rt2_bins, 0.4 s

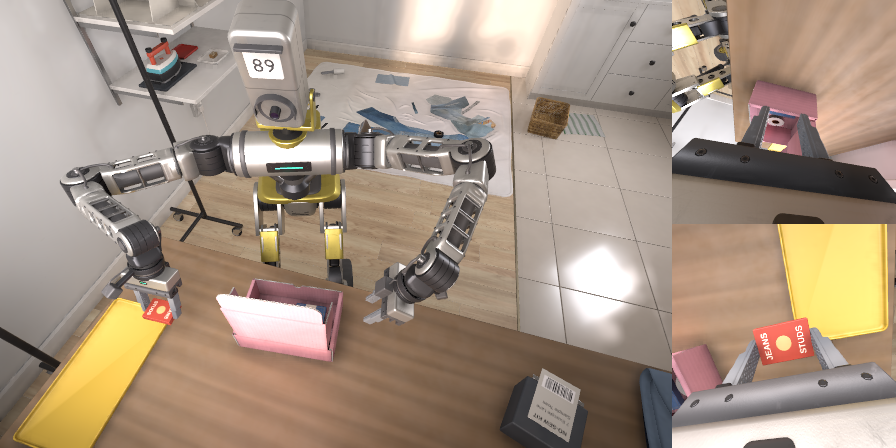R 432 -302 93, 26 -8 -96, -27 -96 0, 69. L 476 185 136, -10 -49 -86, 98 -20 -1, 40. Base. Camera 834 91 850, -65 3 -76, 5 100 0

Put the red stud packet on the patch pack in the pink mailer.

0 92 190 139 128 128 136 119 128 128 128 128 128 128 162 128 128 128
